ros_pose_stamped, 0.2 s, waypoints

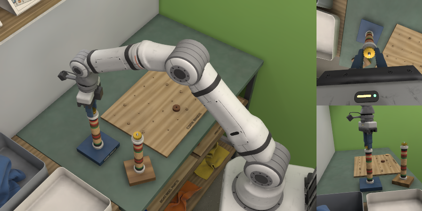R 659 -157 1038, 1 0 -100, -1 -100 0, 28. Base. Camera 242 740 2175, 13 -64 -76, -98 -20 0
pose: {position: {x: 0.6586, y: -0.1573, z: 1.0379}, orientation: {x: 1.000, y: -0.006, z: 0.005, w: 0.000}}
gripper: {position: 0.0283}
base: {forward: 0.0000, left: 0.0000, turn_left: 0.000}

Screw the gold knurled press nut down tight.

pose: {position: {x: 0.6580, y: -0.1575, z: 1.0405}, orientation: {x: 1.000, y: -0.006, z: 0.006, w: 0.000}}
gripper: {position: 0.0433}
